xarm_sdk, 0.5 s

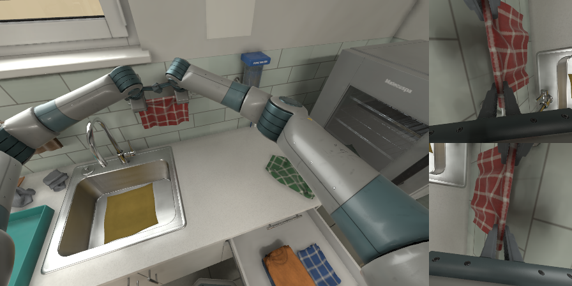R 835 207 1264, 66 24 -71, 67 24 70, 14. L 782 360 1258, 66 24 -71, -66 -25 -71, 14. Base. Head 3 45. Camera 143 8 1668, 70 4 -71, 5 -100 0
right.set_servo_cartesian([834.7, 207.3, 1264.2, 135.4, 0.1, 109.9])
right.set_gripper_position(95)
left.set_servo_cartesian([781.9, 360.1, 1258.4, -135.1, -0.2, -69.6])
left.set_gripper_position(96)
base.move(0.0, 0.0, 0.0)
head.move(3.1, 44.9)

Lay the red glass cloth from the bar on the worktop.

right.set_servo_cartesian([827.3, 204.4, 1272.3, 135.4, -0.2, 109.6])
right.set_gripper_position(78)
left.set_servo_cartesian([772.8, 356.4, 1268.0, -135.0, 0.2, -69.8])
left.set_gripper_position(82)
base.move(-0.1, -0.1, 0.0)
